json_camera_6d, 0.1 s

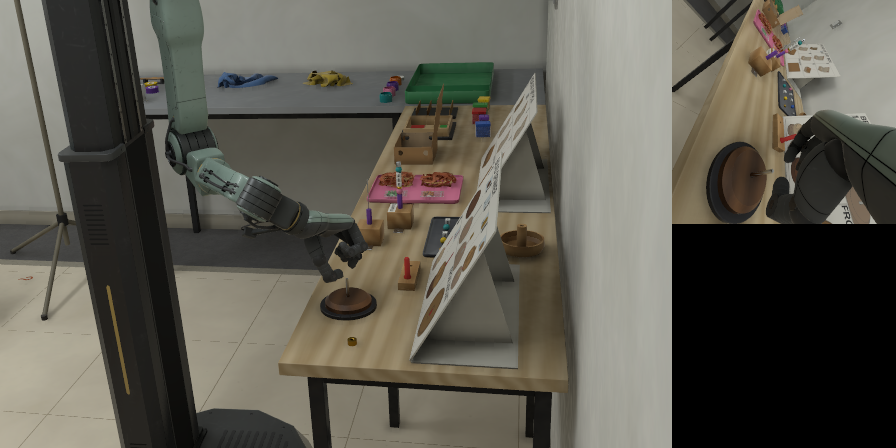R 27 100 1683, 47 87 17, 60 -46 66, 13, tips 23 33 129, 23 79 130, 8 53 89, -13 48 79. Camera 1621, -6 -92 -39
{"arm": {"position": [0.027, 0.100, 1.683], "rotation": [-0.644, 0.208, 0.736, 0.602, -0.455, 0.655], "gripper": 0.013, "thumb": [0.023, 0.033, 0.129], "index": [0.023, 0.079, 0.130], "middle": [0.008, 0.053, 0.089], "ring": [-0.013, 0.048, 0.079]}}

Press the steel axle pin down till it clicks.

{"arm": {"position": [0.019, 0.103, 1.674], "rotation": [-0.648, 0.201, 0.735, 0.604, -0.452, 0.656], "gripper": 0.011, "thumb": [0.022, 0.033, 0.129], "index": [0.023, 0.078, 0.131], "middle": [0.008, 0.052, 0.089], "ring": [-0.013, 0.048, 0.080]}}
